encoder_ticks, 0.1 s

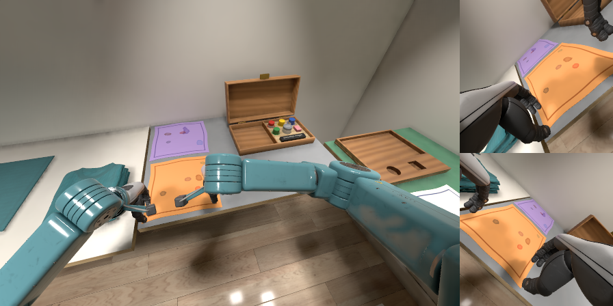R joints 67 22 -72 118 27 -102 77, 473 -44 81, -2 -1 -100, 100 1 -2, 36, tips 16 22 124, 21 72 125, 5 73 125. L joints 39 31 -41 123 19 -98 49, 480 157 53, -5 0 -100, -100 0 5, 36, tips 15 -21 124, 21 -72 125, 4 -73 125. Torso joints 244. Base. Head -14 43. Camera 174 -21 523, 70 -18 -69, -25 -97 0
2810,2294,1228,3385,2353,888,2922,36,16,22,124,21,72,125,5,73,125,2497,2396,1582,3451,2264,934,2609,36,15,-21,124,21,-72,125,4,-73,125,244,0,0,2048,1886,2543

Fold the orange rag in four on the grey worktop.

2796,2302,1218,3384,2334,906,2925,36,15,22,124,21,72,125,5,73,125,2487,2392,1573,3442,2251,949,2611,37,15,-21,124,21,-73,126,4,-73,125,244,0,0,2048,1885,2543
